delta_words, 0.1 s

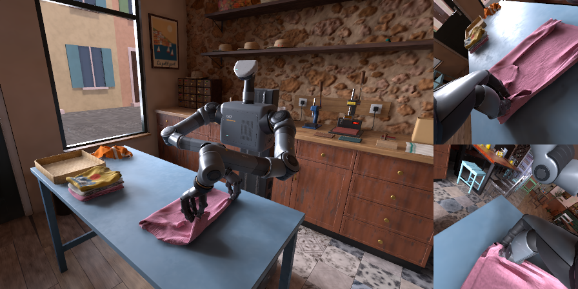R 92 529 917, 6 100 -5, 82 -8 -57, 0, tips 16 35 124, 24 51 125, 6 51 126, -13 48 121. L -56 476 678, 13 99 -11, 80 -17 -58, 0, tips 17 -44 120, 25 -58 125, 6 -57 124, -13 -52 121. Base. Camera 562, 1 30 95, 100 -2 0

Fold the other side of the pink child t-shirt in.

R left 7 up 9 away 5 tipnear 2 tipright 3t506537482i498477489m500486493r500501500 L right 0t504476488i498520491m500509496r500500500 B500500500
